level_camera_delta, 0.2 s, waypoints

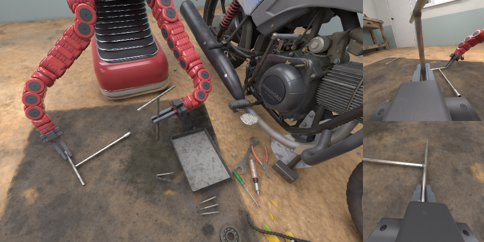R -518 775 414, 45 75 -48, -74 0 -68, 12. L -87 564 476, -81 1 -59, -59 0 81, 10. Camera 794, 3 77 64, 100 -4 0

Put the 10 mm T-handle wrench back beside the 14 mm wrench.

R500499499500500500488 L500499500500500500490
